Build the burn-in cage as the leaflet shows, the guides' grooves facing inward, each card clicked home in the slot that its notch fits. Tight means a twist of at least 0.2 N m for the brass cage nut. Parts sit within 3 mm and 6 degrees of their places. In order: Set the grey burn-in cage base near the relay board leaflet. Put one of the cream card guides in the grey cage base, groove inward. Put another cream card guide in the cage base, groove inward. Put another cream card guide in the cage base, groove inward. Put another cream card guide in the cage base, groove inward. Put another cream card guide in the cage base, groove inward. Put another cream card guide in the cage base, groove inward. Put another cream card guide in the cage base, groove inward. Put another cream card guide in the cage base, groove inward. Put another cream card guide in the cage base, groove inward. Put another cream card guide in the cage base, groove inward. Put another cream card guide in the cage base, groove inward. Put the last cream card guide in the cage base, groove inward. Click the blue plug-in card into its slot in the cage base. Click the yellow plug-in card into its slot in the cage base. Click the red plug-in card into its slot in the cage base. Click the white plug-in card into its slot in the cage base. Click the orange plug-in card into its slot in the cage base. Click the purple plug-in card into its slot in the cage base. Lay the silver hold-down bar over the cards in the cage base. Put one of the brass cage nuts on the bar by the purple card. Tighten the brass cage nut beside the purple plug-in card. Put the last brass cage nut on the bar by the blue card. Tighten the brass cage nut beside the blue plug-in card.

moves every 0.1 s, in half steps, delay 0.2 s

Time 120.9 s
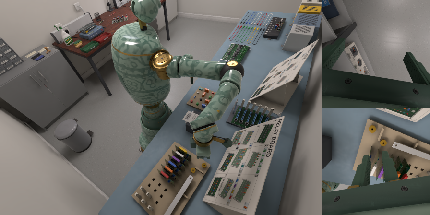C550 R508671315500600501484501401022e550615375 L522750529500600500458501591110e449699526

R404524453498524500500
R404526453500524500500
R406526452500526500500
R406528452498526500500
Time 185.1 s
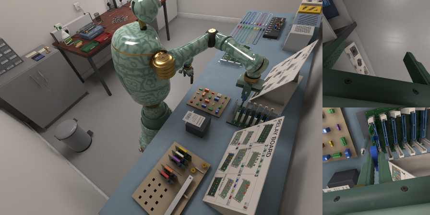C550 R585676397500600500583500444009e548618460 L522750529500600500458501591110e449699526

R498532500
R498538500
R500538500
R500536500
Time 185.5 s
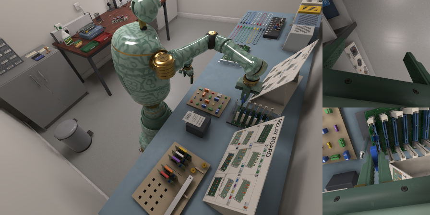C550 R585683397500600500583500444009e548623460 L522750529500600500458501591110e449699526

R498530499
R498524499
R498520500
R498522500498498500500
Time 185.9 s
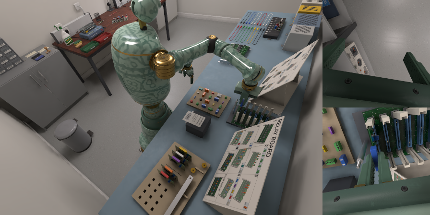C550 R585689397500600500583500444009e548628460 L522750529500600500458501591110e449699526

R498530500
R500532500500500502500
R500534498
hold
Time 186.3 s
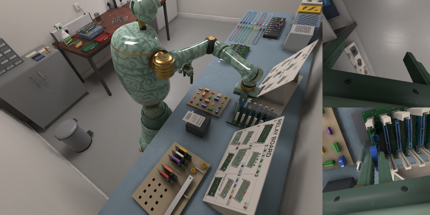C550 R585690397501600499583499445009e548629460 L521750529501600499458501591110e449698526

R500522498
R500510498
R500504498
R500500500
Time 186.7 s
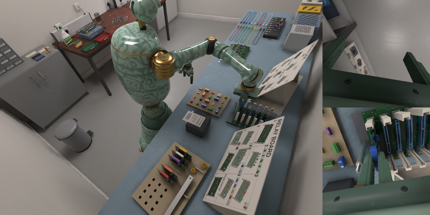C550 R585690397500600499583499445009e548629460 L522750529501600499458501591110e449699526

R498498500
hold
hold
R498498500500500500512
hold
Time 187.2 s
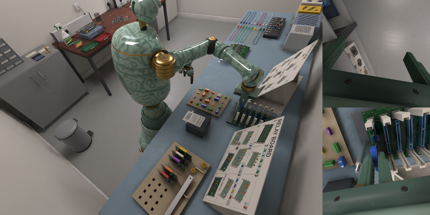C550 R585690397500600499583500445009e548629460 L522750529500600500458501591110e449699526

hold
hold
R500488498
R500464498
R493442496500510500500
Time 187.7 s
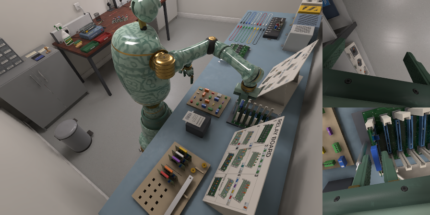C550 R585689397500600499583500445021e548628460 L522750529500600500458501591110e449699526

R481426490500526500500
R461432472500538500500
R434456454500544500500
R416480440500546500500
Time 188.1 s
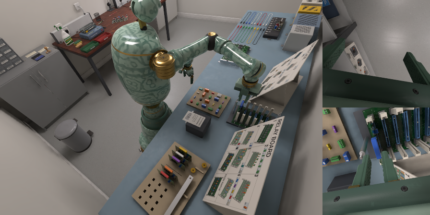C550 R582677395500600499576499435021e548619460 L522750529500600500458501591110e449698526

R409494435500546500500
R407500436500546502500
R407502436500546502500e527506450
R409504435500546500500
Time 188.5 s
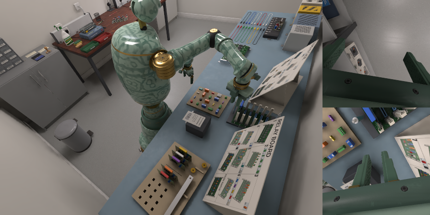C550 R565673383500600499550499414021e552617454 L522750529500600500458501591110e449699526

R409506435498546500500
R407508436499546502500
R407510436500546502500
R409510435500546500500
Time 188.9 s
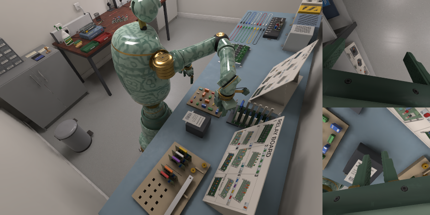C550 R543674368500600499514499401021e558618439 L522750529500600499458501591110e449698526

R409512435498546500500
R409512435499546502500e509522389
R409514435499546502500e499524383
R409518435498546500500e490524381
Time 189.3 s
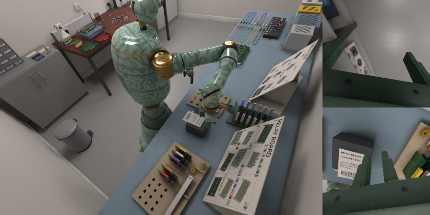C550 R523677354500600500479500402021e562620416 L522750529500600499458501591110e449698526

R409522437498546500500e478524380
R417524444500542502500e473526393
R431528451500538500500
R450530463498528500500
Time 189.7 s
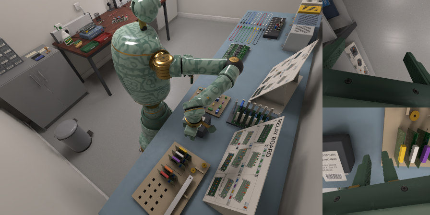C550 R506681343499600499451499413021e558624390 L522750529500600500458501591110e449699526

R470530478498516500500
R486522491499506502500
R495510497
hold
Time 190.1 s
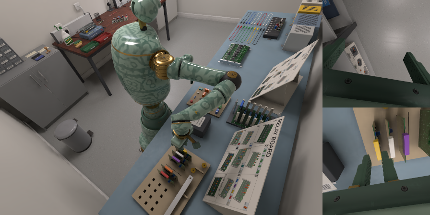C550 R496687336499600500437499423021e554628381 L522750529500600500458501591110e449699526

hold
R500512500
R500524502
R500530500
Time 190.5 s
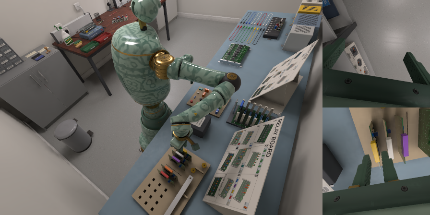C550 R496689336498600499437498423021e554629381 L522750529500600500458501591110e449699526

R500528500
R500522500
R500514500500500498479
hold
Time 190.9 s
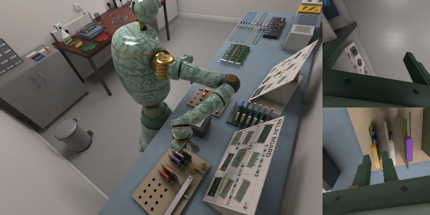C550 R496695336499600499437498423021e553632382 L522750529500600500458501591110e449699526

hold
hold
R500496500
R500482500
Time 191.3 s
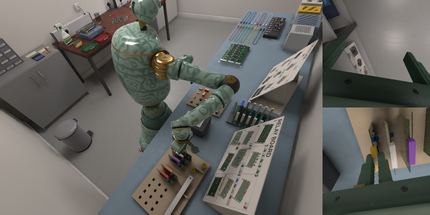C550 R496695336499600499437499423009e553632381 L522750529500600500458501591110e449699526

R502462501
R520442514500490500500
R541430527500478500500
R563436539502468500500e530466573
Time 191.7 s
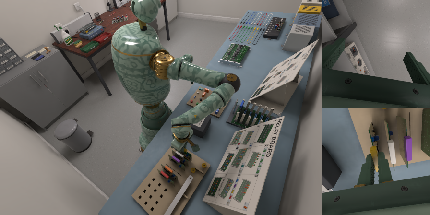C550 R498688337499600499439498421009e555628383 L522750529500600500458501591110e449699526

R577450547502462500500
R584462552502458500500
R587466553502456500500
R587470553502456500500
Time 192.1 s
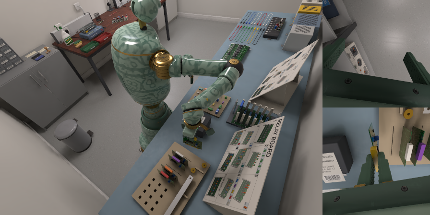C550 R513677346499600499462499408009e561621402 L522750529500600500458501591110e449698526

R587472553502454500500
R587472553501454498500
R587472553501456498500e489484593
R587474553502456500500e484486586
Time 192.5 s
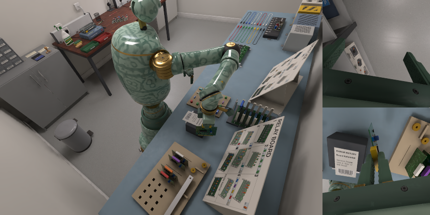C550 R532671357499600499494499400009e561615424 L522750529500600500458500591110e449698526

R587478553500454500500
R589478553500454500500
R589478553502456500500
R589480553502456500500
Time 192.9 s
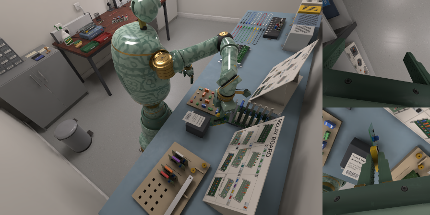C550 R551666369499600499528499404009e557612442 L522750529500600500458501591110e449698526

R589482553501454498500
R587486555501454498500
R587490555500456500500
R589498553500456500500
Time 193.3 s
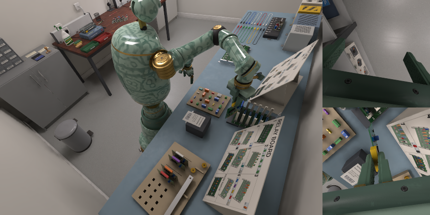C550 R570662380499600500558500418009e552609451 L522750529500600500458501591110e449698526

R586508551502456500500e496512511
R572524543501462498500
R551538531500474498500
R526540514500486498500
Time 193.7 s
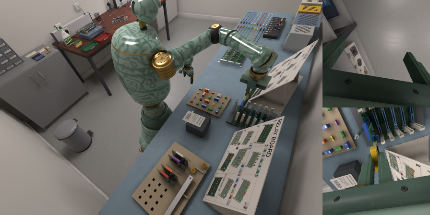C550 R590665392499600500581501442009e551611454 L522750529500600500458501591110e449699526

R507534503
R500518498
hold
hold
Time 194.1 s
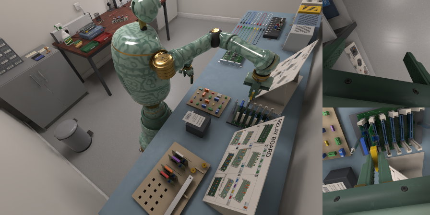C550 R592671393499600500584500445009e552616454 L522750529500600500458501591110e449699526

hold
R498504499502500501500
R498508499
R500510500
R498510500
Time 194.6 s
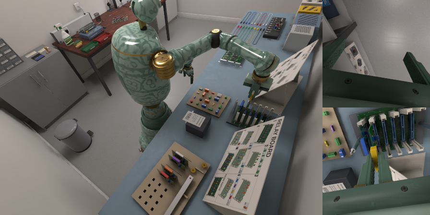C550 R592672393499600501584501445009e552616453 L522750529500600500458501591110e449699526

R498510500
R498510500
R500510500
R500508498
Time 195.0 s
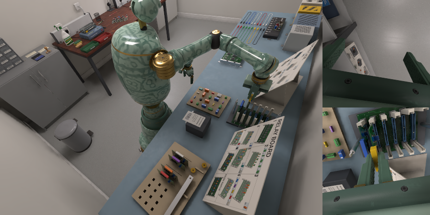C550 R592675393499600501584501445009e552618454 L522750529500600500458501591110e449699526

R500504498
hold
hold
R498512500
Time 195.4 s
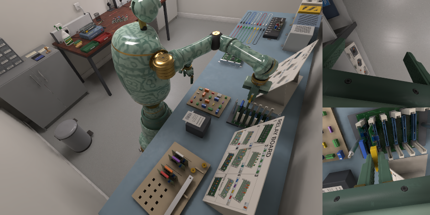C550 R592676393499600501584501445009e552619453 L522750529500600500458501591110e449699526

R498528500
R498538500
R500540500
R500536500
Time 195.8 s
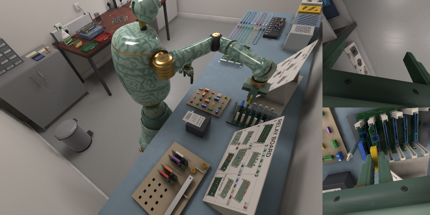C550 R592682393499600501584501445009e552623454 L522750529500600500458501591110e449699526

R498532499
R498526499
R498522500
R498522500
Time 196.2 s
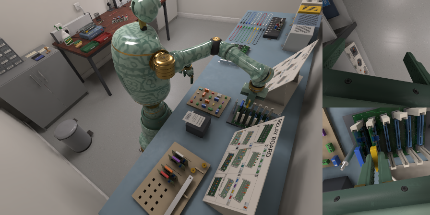C550 R591689393499600501584501445009e552628453 L522750529500600500458501591110e449699526

R498524500
R498528500
R500532500
hold
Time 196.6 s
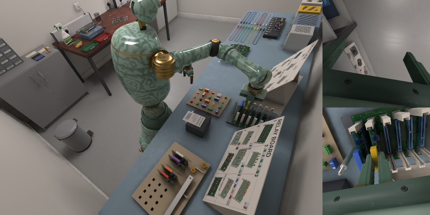C550 R591690393500600500584500445009e552630453 L521750529501600499458501591110e449699526

hold
R498514500
R498504500
R498498500
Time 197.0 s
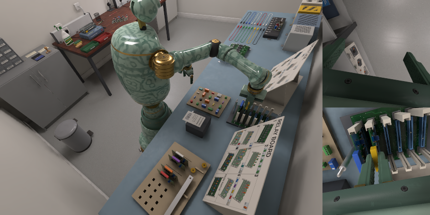C550 R591691393500600500584500445009e552630453 L521750529501600499458501591110e449699526

R498496500
hold
hold
R498496500500500502512
hold
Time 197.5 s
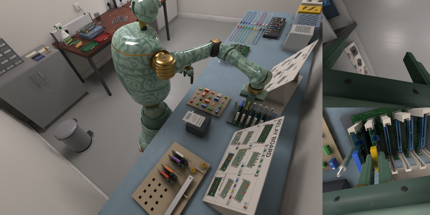C550 R592691393499600500584501445012e552630454 L522750529500600500458501591110e449699526

hold
hold
R500486498
R500464498
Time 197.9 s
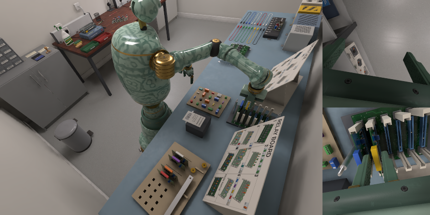C550 R591690393498600500584502445021e552629453 L522750529500600500458501591110e449699526

R485450489500508498500
R459450473500520500500
R434460454500528500500
R420474441500534500500
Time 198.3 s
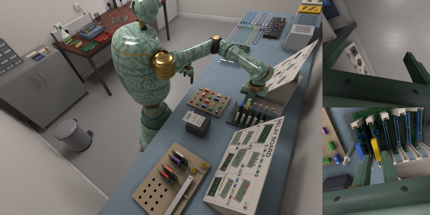C550 R588681390499600500580501440021e552623453 L522750529500600500458501591110e449699526

R413486436500536500500
R411492437500536500500
R410494435500536502500
R412496435499534502500e520502448
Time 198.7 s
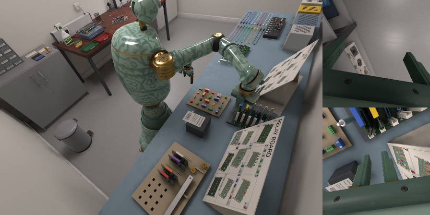C550 R570677378500600501562501421021e555619448 L522750529500600500458501591110e449699526

R410498435498534500500e521506440
R410500435498536500500
R410500435500536500500
R410500435500536500500
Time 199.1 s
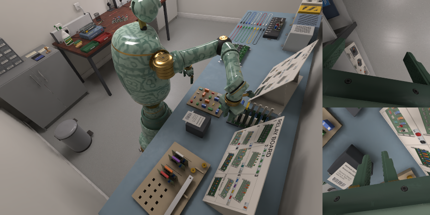C550 R551677364500600500539500408021e559619436 L522750529500600499458501591110e449699526

R412502435499534502500
R410502435499536502500
R413502436498536500500
R411504437498534500500e492510397
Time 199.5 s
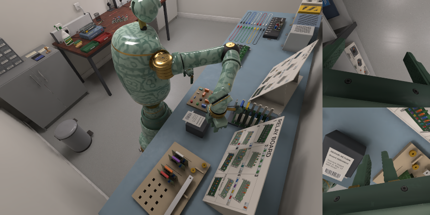C550 R532677350500600500514500401021e562618416 L522750529500600499458501591110e449699526

R410504435498534500500e482514391
R412504435500536500500e476512393
R412506435500536500500
R413506436498534500500
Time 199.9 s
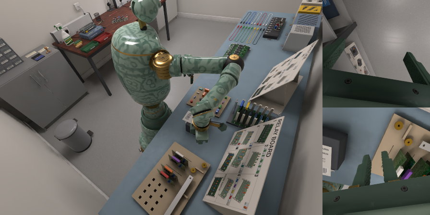C550 R511678334500600500484500401021e558620393 L522750529500600500458501591110e449699526

R413508436499534502500
R413510436499536502500
R412512435498536500500
R412514435498536500500
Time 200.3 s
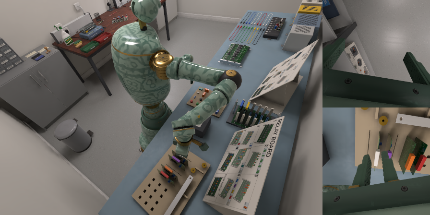C550 R494680323499600500462500407021e548622371 L522750529500600499458501591110e449699526

R418518441498532500500
R430524449498528500500
R450524461498522500500
R470524476499512502500
